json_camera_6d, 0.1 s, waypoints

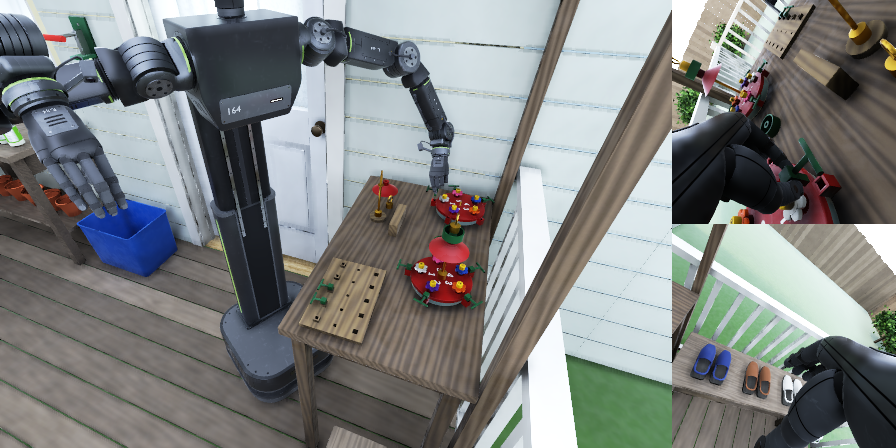R -327 -47 491, 0 78 63, 74 42 -53, 81, tips 13 -10 103, 18 89 104, 3 90 105, -11 90 102, -24 88 86. L 362 -124 1260, 20 84 51, 37 -55 75, 3, tips 13 -28 104, 13 -50 105, 6 -38 53, -8 -35 48, -18 -35 43. Base. Camera 774, 0 -78 -62
{"right": {"position": [-0.327, -0.047, 0.491], "rotation": [0.678, -0.459, 0.574, 0.735, 0.424, -0.529], "gripper": 0.081, "thumb": [0.013, -0.010, 0.103], "index": [0.018, 0.089, 0.104], "middle": [0.003, 0.090, 0.105], "ring": [-0.011, 0.090, 0.102], "little": [-0.024, 0.088, 0.086]}, "left": {"position": [0.362, -0.124, 1.260], "rotation": [-0.905, -0.040, 0.423, 0.374, -0.548, 0.748], "gripper": 0.003, "thumb": [0.013, -0.028, 0.104], "index": [0.013, -0.050, 0.105], "middle": [0.006, -0.038, 0.053], "ring": [-0.008, -0.035, 0.048], "little": [-0.018, -0.035, 0.043]}, "base": [0.000, 0.000, 0.000]}

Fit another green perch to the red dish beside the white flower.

{"right": {"position": [-0.328, -0.047, 0.491], "rotation": [0.678, -0.460, 0.574, 0.735, 0.424, -0.529], "gripper": 0.081, "thumb": [0.013, -0.010, 0.103], "index": [0.018, 0.089, 0.104], "middle": [0.003, 0.090, 0.105], "ring": [-0.011, 0.090, 0.102], "little": [-0.024, 0.088, 0.086]}, "left": {"position": [0.363, -0.123, 1.262], "rotation": [-0.905, -0.039, 0.424, 0.373, -0.554, 0.744], "gripper": 0.000, "thumb": [0.014, -0.037, 0.101], "index": [0.015, -0.043, 0.102], "middle": [0.006, -0.038, 0.052], "ring": [-0.008, -0.034, 0.049], "little": [-0.018, -0.034, 0.043]}, "base": [-0.001, 0.000, 0.000]}
